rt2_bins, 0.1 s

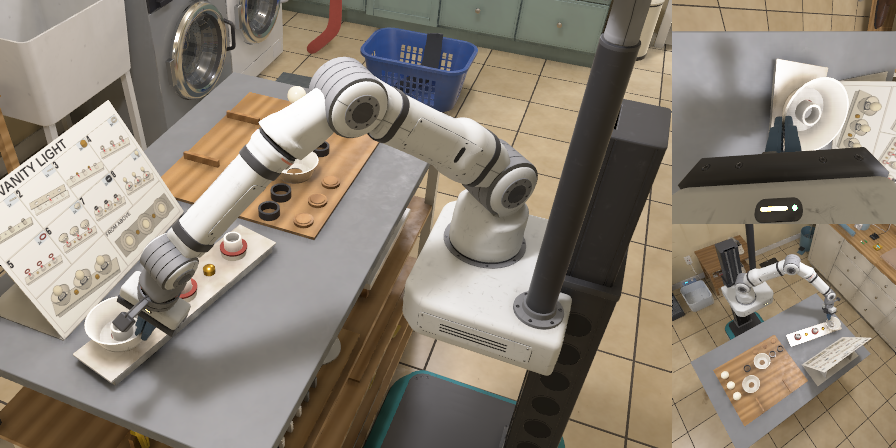R 558 468 79, 40 0 -92, 92 1 40, 2. Base. Camera -62 1081 1015, 29 -71 -64, -92 -40 2

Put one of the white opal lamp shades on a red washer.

0 128 128 128 129 129 128 209 128 128 128
